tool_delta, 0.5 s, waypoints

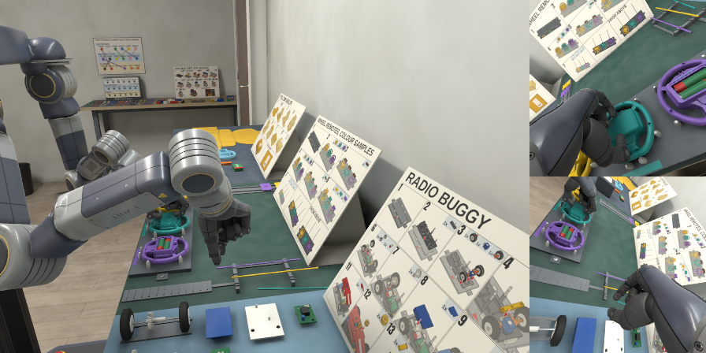R -87 350 565, 0 100 0, 18 0 98, 5, tips 15 32 125, 15 61 125, 6 44 75, -10 40 66, -21 39 60. L -265 436 879, 3 100 1, -98 3 -21, 18, tips 17 -23 107, 17 -69 108, 7 -44 72, -10 -40 64, -22 -39 58. Base. Camera 473, -1 34 94, 100 2 0

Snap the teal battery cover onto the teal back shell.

R500500500t500500500i500500500m500500500r500500500l501500500 L500501495500500500485t501495498i501506498m500500494r500500494l501499496 B500500500
